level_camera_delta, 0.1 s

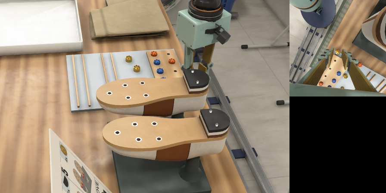R 182 810 1085, 0 100 0, -84 0 -54, 33. Base. Camera 1737, 3 62 79, 100 -5 0

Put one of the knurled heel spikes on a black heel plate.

R499506500 B500500500
